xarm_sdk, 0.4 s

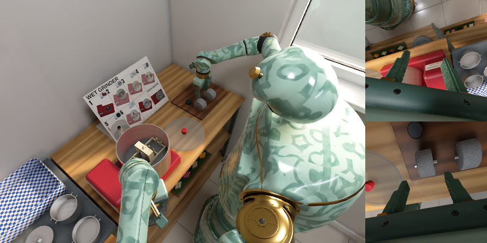R 360 -456 145, -2 0 -100, -30 -95 0, 65. L 325 241 311, 0 1 -100, 75 66 1, 58. Base. Camera 165 386 968, 21 -58 -78, -94 -34 0
right.set_servo_cartesian([360.3, -455.8, 144.8, 180.0, 0.9, -17.6])
right.set_gripper_position(501)
left.set_servo_cartesian([324.9, 240.5, 311.3, 179.5, -0.1, 131.3])
left.set_gripper_position(445)
base.move(0.0, 0.0, 0.0)

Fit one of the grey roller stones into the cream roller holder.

right.set_servo_cartesian([360.3, -455.9, 116.5, 179.8, -1.6, -18.3])
left.set_servo_cartesian([325.0, 240.5, 311.3, 179.5, -0.1, 131.3])
